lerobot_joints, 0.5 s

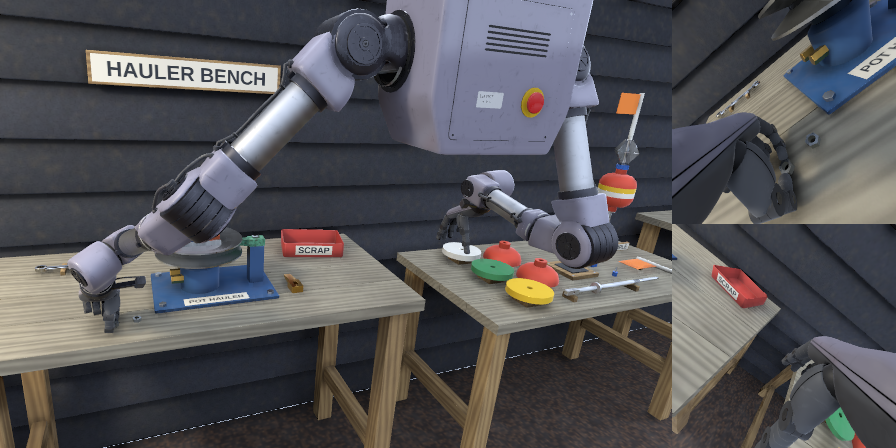R joints -27 6 129 3 -65 4, 330 -290 143, 0 0 -100, 100 0 0, 96, tips 15 -12 123, 26 105 124, 5 106 125, -16 106 122, -40 102 103. L joints -5 43 61 74 -32 -40, 365 611 -3, 0 0 -100, -100 1 0, 8, tips 15 -29 108, 22 -60 109, 5 -45 63, -12 -43 55, -28 -40 50. Torso joints 578. Base. Camera -671 551 580, 86 -40 -31, -40 -92 8
{"right_j1.pos": -26.6, "right_j2.pos": 6.4, "right_j3.pos": 128.6, "right_j4.pos": 3.2, "right_j5.pos": -65.0, "right_j6.pos": 4.4, "right_grip.pos": 100, "right_thumb_x.pos": 15.0, "right_thumb_y.pos": -12.1, "right_thumb_z.pos": 123.1, "right_index_x.pos": 25.9, "right_index_y.pos": 105.4, "right_index_z.pos": 124.4, "right_middle_x.pos": 5.0, "right_middle_y.pos": 106.3, "right_middle_z.pos": 125.3, "right_ring_x.pos": -16.1, "right_ring_y.pos": 106.2, "right_ring_z.pos": 121.7, "right_little_x.pos": -39.7, "right_little_y.pos": 102.0, "right_little_z.pos": 103.2, "left_j1.pos": -4.9, "left_j2.pos": 42.9, "left_j3.pos": 60.8, "left_j4.pos": 73.9, "left_j5.pos": -31.9, "left_j6.pos": -39.6, "left_grip.pos": 9, "left_thumb_x.pos": 15.2, "left_thumb_y.pos": -29.2, "left_thumb_z.pos": 107.5, "left_index_x.pos": 22.1, "left_index_y.pos": -60.5, "left_index_z.pos": 108.8, "left_middle_x.pos": 5.0, "left_middle_y.pos": -44.6, "left_middle_z.pos": 63.2, "left_ring_x.pos": -11.8, "left_ring_y.pos": -43.0, "left_ring_z.pos": 55.4, "left_little_x.pos": -27.8, "left_little_y.pos": -40.4, "left_little_z.pos": 50.4, "t1.pos": 578.2, "forward.pos": 0.0, "left.pos": 0.0, "turn_left.pos": 0.0}

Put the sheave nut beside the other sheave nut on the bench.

{"right_j1.pos": -26.6, "right_j2.pos": 6.5, "right_j3.pos": 128.6, "right_j4.pos": 3.2, "right_j5.pos": -65.0, "right_j6.pos": 4.4, "right_grip.pos": 100, "right_thumb_x.pos": 15.0, "right_thumb_y.pos": -12.0, "right_thumb_z.pos": 123.1, "right_index_x.pos": 25.9, "right_index_y.pos": 105.4, "right_index_z.pos": 124.4, "right_middle_x.pos": 5.0, "right_middle_y.pos": 106.3, "right_middle_z.pos": 125.3, "right_ring_x.pos": -16.1, "right_ring_y.pos": 106.2, "right_ring_z.pos": 121.8, "right_little_x.pos": -39.7, "right_little_y.pos": 102.0, "right_little_z.pos": 103.2, "left_j1.pos": -4.9, "left_j2.pos": 42.8, "left_j3.pos": 60.8, "left_j4.pos": 73.8, "left_j5.pos": -31.9, "left_j6.pos": -39.6, "left_grip.pos": 23, "left_thumb_x.pos": 15.2, "left_thumb_y.pos": -22.2, "left_thumb_z.pos": 108.6, "left_index_x.pos": 23.1, "left_index_y.pos": -73.1, "left_index_z.pos": 109.7, "left_middle_x.pos": 5.0, "left_middle_y.pos": -43.2, "left_middle_z.pos": 74.6, "left_ring_x.pos": -11.4, "left_ring_y.pos": -40.1, "left_ring_z.pos": 66.1, "left_little_x.pos": -27.2, "left_little_y.pos": -38.0, "left_little_z.pos": 59.3, "t1.pos": 578.1, "forward.pos": 0.1, "left.pos": 0.0, "turn_left.pos": 0.0}
